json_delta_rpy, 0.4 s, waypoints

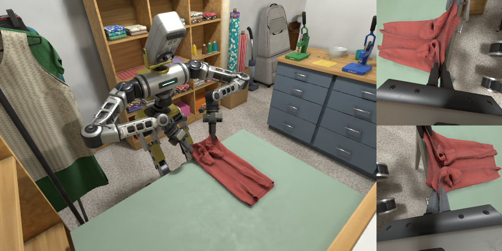R 388 -86 841, 42 41 -81, 88 0 47, 4. L 386 63 841, 43 -40 -81, -89 -1 -46, 7. Base. Camera 1031 -527 1523, -68 47 -57, 60 79 -7

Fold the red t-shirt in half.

{"right": {"position": {"x": 5.2, "y": 0.0, "z": 43.3}, "rotation": {"roll": 0.1, "pitch": 7.4, "yaw": -0.1}, "grip": 0.01}, "left": {"position": {"x": 5.8, "y": 0.2, "z": 44.2}, "rotation": {"roll": 0.0, "pitch": 7.5, "yaw": -0.1}, "grip": 0.07}, "base": {"forward": 0.3, "left": 0.0, "turn_left": 0.0}}
